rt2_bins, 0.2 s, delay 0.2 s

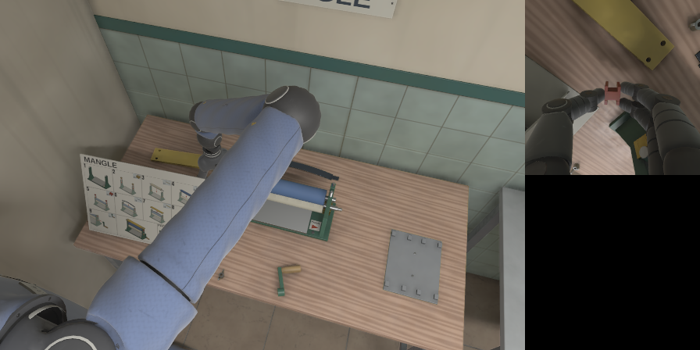R 770 -58 853, 0 1 -100, 68 -73 -1, 22, tips 0 -23 176, 15 21 178, -15 21 178. Base. Camera 104 -502 2125, 49 20 -85, 34 -94 -2

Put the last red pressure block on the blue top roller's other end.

0 128 128 167 128 128 128 243 128 128 128 128 128 128 128 128 128 128 128 128
